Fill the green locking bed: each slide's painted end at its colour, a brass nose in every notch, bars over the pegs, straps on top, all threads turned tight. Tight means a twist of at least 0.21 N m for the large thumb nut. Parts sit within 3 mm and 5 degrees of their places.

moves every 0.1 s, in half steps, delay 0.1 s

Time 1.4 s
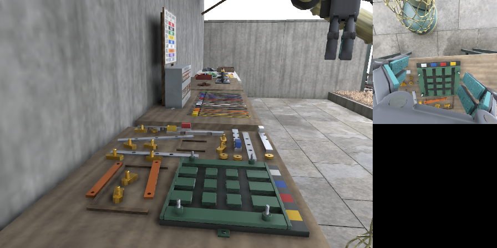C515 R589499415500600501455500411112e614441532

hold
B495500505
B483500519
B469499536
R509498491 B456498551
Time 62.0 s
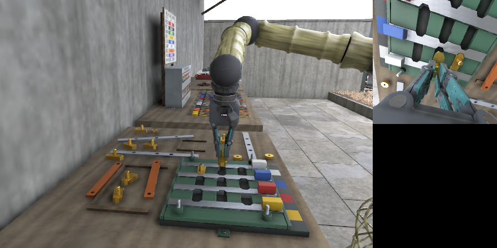C515 R527565438502599515401500512012e560475541

hold
hold
hold
R500502500498498500500
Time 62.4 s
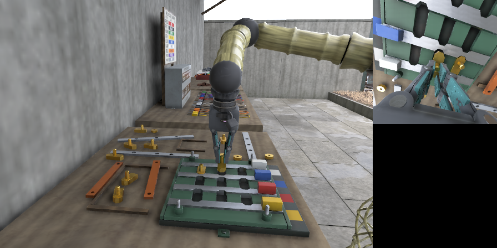C515 R527568438502599514401500512012e560477540

R500506500
R500510500
R500510498
R502508496
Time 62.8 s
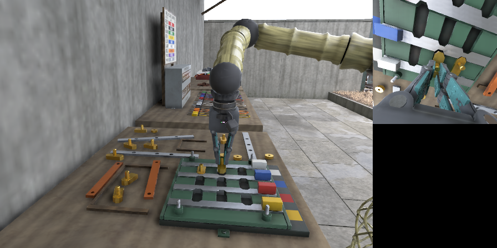C515 R527569438502599513401500511012e559478541

R502504494
R500508496494500500500
R500512500486500501500
R500518506480500502500e514530547
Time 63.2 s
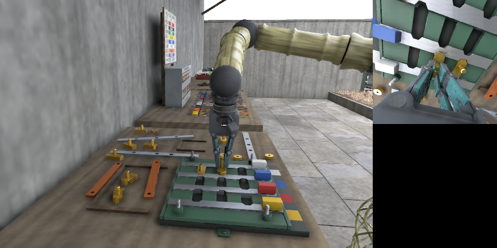C515 R527571438501599512401500511012e559479541

R501518508480500504500e516532549
R500510504
R502502500496500500500
R502498498
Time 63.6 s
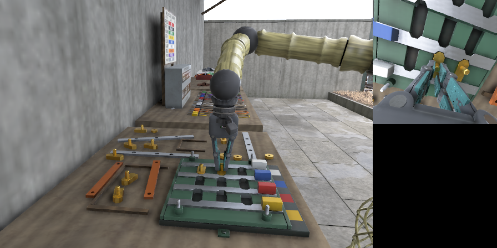C515 R527575439500600500401500511012e562484549

hold
R500498500500500500513
hold
hold
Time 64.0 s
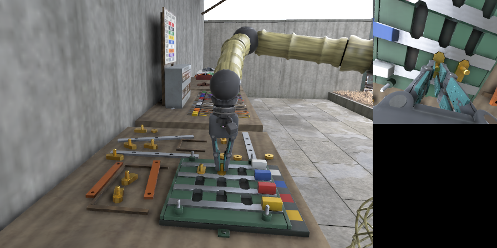C515 R527575439500600500401500511013e562484549

hold
R500498500
R498480502
R495458506500502500500
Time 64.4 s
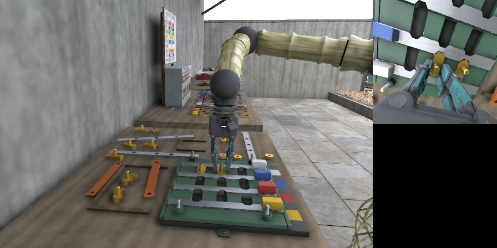C515 R527573439500600500401500511025e562483550

R474450528500516500500
R450454552500536500500
R433470570500554500500
R430488576500566500500
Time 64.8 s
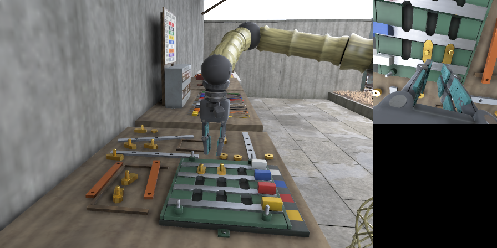C515 R520564447500600500404500529025e565480554

R430498574500572500500e517506533
R433498568500574500500e512508525
R437500565500574500500e512502521
R439500563500574500500e509500515
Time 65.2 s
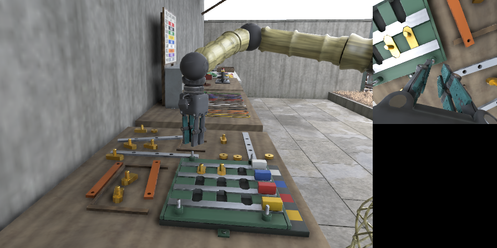C515 R505563463500600499434501575025e569480561

R441500563502574500500e507502511
R441498565502574502500
R439498565500572502500
R435498568500572500500
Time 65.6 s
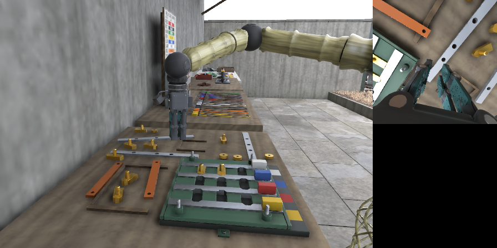C515 R492563477500600500484500599025e571480564

R433502570500572500500
R432504572502570500500
R435510568502560502500
R444518557500546502500
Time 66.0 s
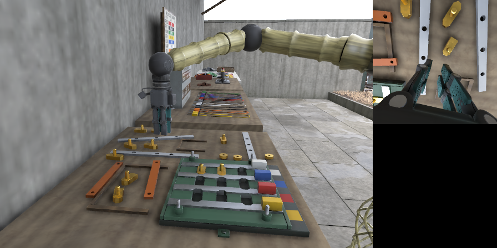C515 R477564493501600499537500593025e571481564

R467530535500524502500
R487534513502508502500e496522498
R500524502
hold
